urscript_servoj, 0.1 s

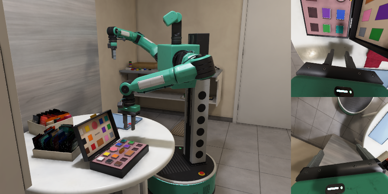R joints 140 63 -117 114 -63 98 -132, 467 -338 1107, 0 0 -100, 0 100 0, 110. L joints 105 77 -122 110 -93 73 76, 489 470 812, 1 1 -100, 70 -71 0, 36. Torso joints 551. Base. Camera 666 1563 1258, -23 -94 -25, -97 24 -1
servoj([2.4361, 1.0953, -2.0448, 1.9898, -1.1067, 1.7083, -2.3073]) # right
rq_move(0) # right
servoj([1.8394, 1.3521, -2.1215, 1.9128, -1.6253, 1.2764, 1.3310]) # left
rq_move(171) # left
set_torso([0.551])
set_base([0.000, 0.000, 0.0000])

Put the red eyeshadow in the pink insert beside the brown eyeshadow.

servoj([1.8018, 1.2990, -2.1036, 2.0125, -1.6514, 1.2641, 1.4690]) # left
set_base([0.000, 0.000, 0.0003])
